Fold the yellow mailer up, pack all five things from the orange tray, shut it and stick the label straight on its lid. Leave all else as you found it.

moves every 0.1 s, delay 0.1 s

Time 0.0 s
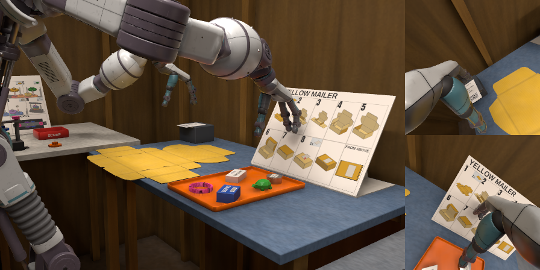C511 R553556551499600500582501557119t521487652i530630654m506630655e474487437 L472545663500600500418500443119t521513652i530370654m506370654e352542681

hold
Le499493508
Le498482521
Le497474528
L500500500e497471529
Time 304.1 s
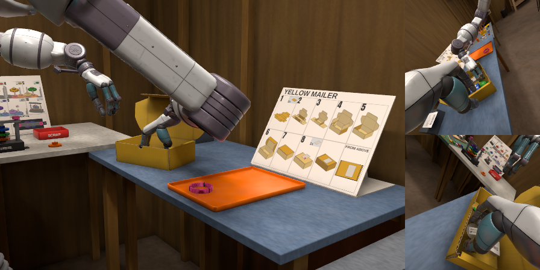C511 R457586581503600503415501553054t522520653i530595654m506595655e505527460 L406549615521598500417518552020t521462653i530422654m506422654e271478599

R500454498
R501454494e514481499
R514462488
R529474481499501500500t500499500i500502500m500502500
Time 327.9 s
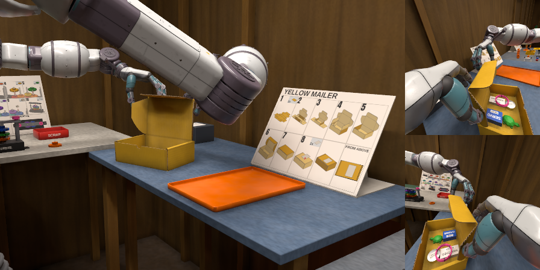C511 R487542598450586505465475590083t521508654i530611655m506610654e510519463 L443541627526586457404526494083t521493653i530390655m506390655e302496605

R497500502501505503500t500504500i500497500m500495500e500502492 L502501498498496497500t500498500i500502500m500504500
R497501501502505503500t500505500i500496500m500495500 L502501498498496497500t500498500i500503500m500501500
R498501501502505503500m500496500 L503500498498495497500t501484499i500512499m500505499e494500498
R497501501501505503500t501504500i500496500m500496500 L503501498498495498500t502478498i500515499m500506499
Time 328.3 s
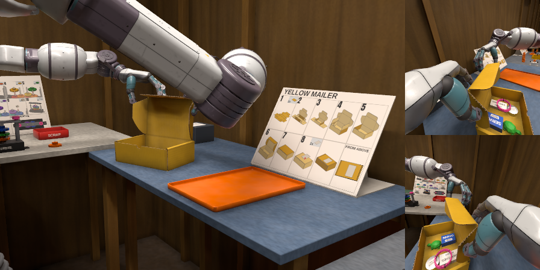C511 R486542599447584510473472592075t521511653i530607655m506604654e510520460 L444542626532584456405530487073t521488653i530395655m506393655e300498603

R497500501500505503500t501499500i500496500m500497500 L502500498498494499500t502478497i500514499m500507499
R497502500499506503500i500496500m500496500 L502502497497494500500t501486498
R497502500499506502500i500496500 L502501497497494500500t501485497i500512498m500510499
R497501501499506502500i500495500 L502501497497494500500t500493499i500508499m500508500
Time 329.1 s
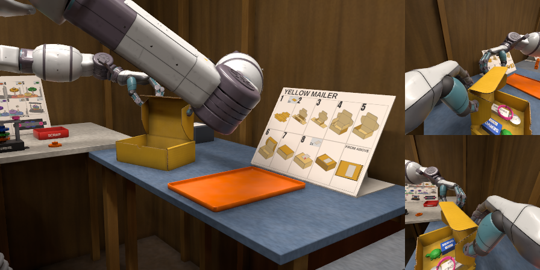C511 R484543599443581516487472595066t521511653i530599655m506598654e509522456 L446542625539581456408529472035t521467652i530414653m506408653e296497602

Rt500507500i500497500m500497500 Lt500502501i500500501
Rt500507500i500497500m500497500 Lt501502501
Rt501507500i500497500m500497500 Li500499500
Rt501500500i500499500m500501500 Lt501501500m500499500
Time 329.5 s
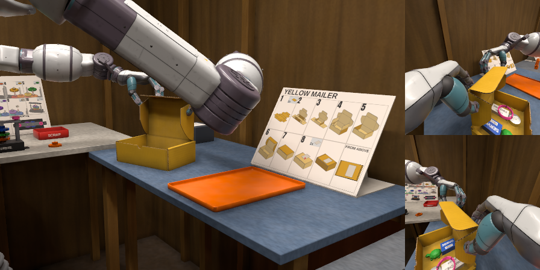C511 R484543599443581516487472595058t521517653i530596655m506594654e509522456 L446542625539581456408529472039t520470653i529413655m506408654e296497602

R500501500499501501500t501503500i500498500m500499500 L501502499498499500500
R500502499497504504500t501501500m499500500 L502503499495497501500t500499500
R500503498496506506500t501507500i500496500m500498500 L502503498493496502500t500499500
R499503498496506506500i500496499m500498499 L502503498493495502500t500499500i500499500
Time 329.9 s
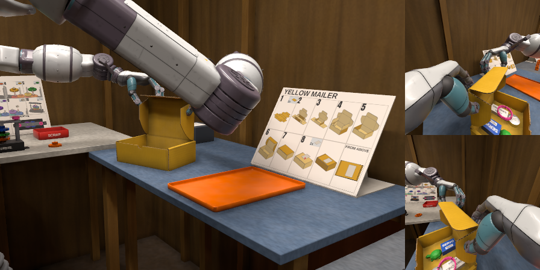C511 R484543599442580516490474596055t520518653i530593655m506593654e509523455 L446542625540579454409528470042t520472653i529412655m506407654e296497602

R499502499496506506500t501507499i500496499m500497499 L502503499493495501500t501500500m500499500
R499502499495506506500t502506499i500496499m500497499 L501504499493496501500t501499500i500500501m500501500
R499503499495506506500m500497500 L501504498493496502500i500501500
R499503499496506506500t502504500 L502503498493495502500t503500500m500501500
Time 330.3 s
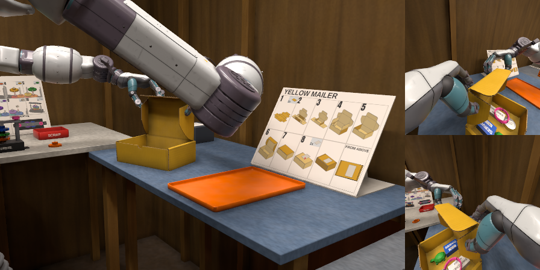C511 R484544598436575516502481598045t520524653i530588654m506590653e509523452 L446544624541575447411521460042t519472653i529411655m506407654e296497602

R500502499497506506500t502504500i500498500 L502503498493494501500t502500500m500503500
R500502500497506506500i500498500m500498500 L501503499493494500500i500501500m500505500
R500502500497506506500t502504500i500498500 L501503499493494500500t502500500i500502500
R499502500497507506500i500498500m500498500 L501502500493494500500m500505500
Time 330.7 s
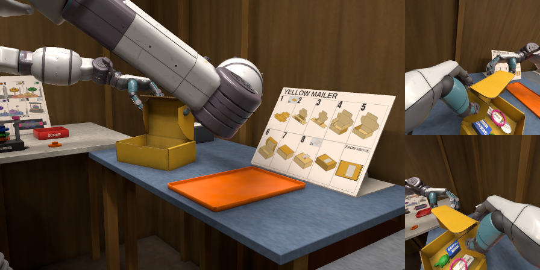C511 R484545598431570517511486598041t520526653i529587654m506588654e509524451 L447544624544570444413516452041t519473653i529413655m506410654e295497602

R499502501498507506500t501504500i500498500m500498500 L501502500494493500500m500501500
R500502501498507506500i500498500 L501502500494493500500t502493499i500504499m500501499e495495501
R500502500497507506500t501503500i500498500m500498500 L501502499494493500500
R499502500497507506500t501503500i500497500m500498500 L500502500494493500500
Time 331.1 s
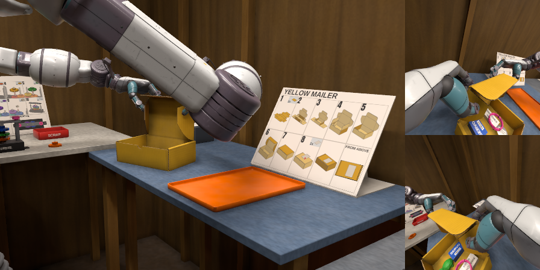C511 R483545599427565522521491597036t520529653i529585654m506586654e508525449 L447545624549565442418510443038t520473653i529415655m506414654e294497602

R499502500498506506500 L500502500493493500500t502496500i500502500
R499502501498506506500t501503500i500497500 L501502500493493500500m500501501
R499502501498506505500t501504499i500496499m500498500e502499494 L501501500495494500500t502497500
R498502501498506503500 L501500500497494501500t502497500i500502500
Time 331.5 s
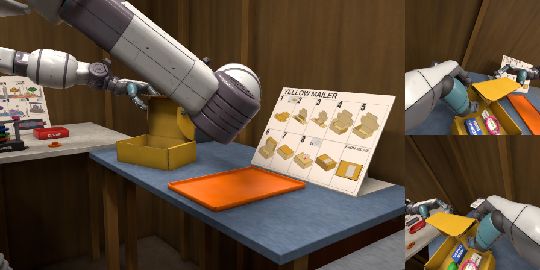C511 R483546599424559527532498595033t520530653i529583654m506584654e508525446 L447546624555559441425503434031t520469653i529419654m506414654e291495602

R499501500498506502500t502504499m500498500 L501500500498494501500t502496500m500502500
R500500500499506502500t501504500i500497500m500498500 L501500500498494501500i500502500
R499500500499506502500t501504500i500496500 L501501500498495501500t501496500i500502500m500502500
R499500501499506502500t501505500i500495500m500498500 L501500500498495500500i500503500m500502500
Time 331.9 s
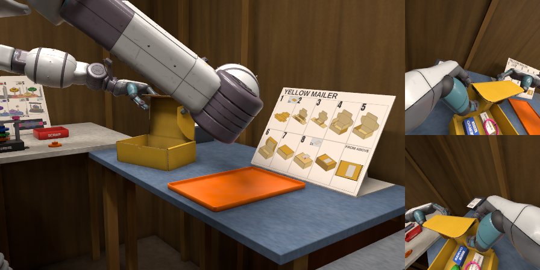C511 R483546599424557532540502592028t521533652i529581654m506581654e509525443 L448546624559557443431500428028t521466653i529420654m506416654e290491603

R499500501499505502500t502507499i500494499m500497500 L502500500498494500500t501496499i500503499
R499500501499505502500t502508499i500493499m500496500 L501500500497494501500i500504499m500503499
R499500501498506501500t502509498i500493498 L501500500498494501500t501496499
R499500501498506501500t501509498i500492498m500496499 L501500500498494501500m500502500e504475508
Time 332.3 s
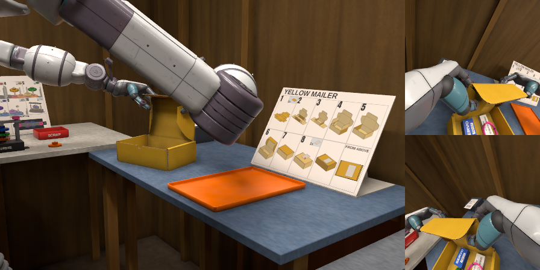C511 R483546600425555537547505588020t521537652i529578654m506578654e509525442 L448546624563556446437496422024t520465652i529422654m506419654e290485605

R499500501499505502500t501509498i500492498m500496499 L500500501498495501500t502496500
R500500500499505502500t501508498i500492498 L500500501498495501500t502495499
R499501500499504501500t501508498i500493498m500497499 L501501501498496501500t502494499i500503499m500501499
Rt501509498i500492498m500497500 L501499500499498500500t502493499i500505499m500502499e501496501
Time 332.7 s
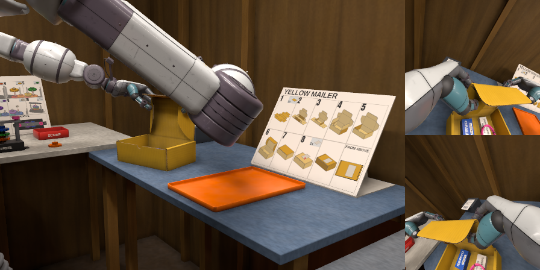C511 R483546600427554542554508584010t522543651i530573653m506574653e508526441 L449546624567555450444494418021t521463652i529423654m506420654e292477608

Rt500509498
R500499500t500509498i500493498m500497500 Lt501493499i500505499m500502500
Rt500506499i500494499 Lt501492498i500506499m500502500
Rt500507498i500493498m500497499 Lt501492498i500507498m500503500
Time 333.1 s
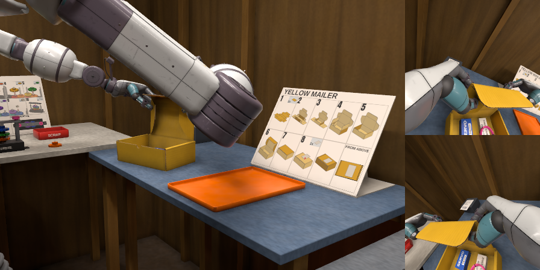C511 R483546600428555542555508583004t522546651i530570652m506571653e508526441 L449546624568554450444493417016t521461652i529425654m506422653e292477608

Rt500511497i500491498m500496499 Lt501491498i500508498
Rt501514495i500490496 Lt501491498i500508498m500503500
Rt501516494i499488496m500495498 L500500500t501491498i500508498
Rt501518494i499487495m501494498 Lt501491497i500509497m500503499
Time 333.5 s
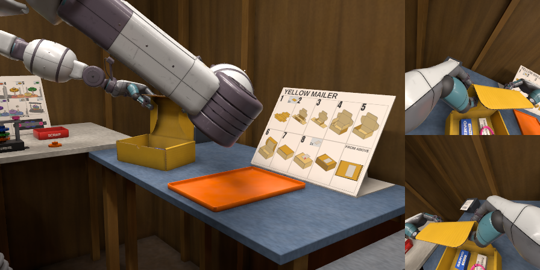C511 R483546600428555542555508583003t522546651i530568653m506569653e508526441 L449546624568554450444493417008t522456651i530428653m506425653e292477608

Lm500503499
Rt501519493i500487495m501494498 Lt500492498i500508498
Ri500486495m500493497
Lm500501500
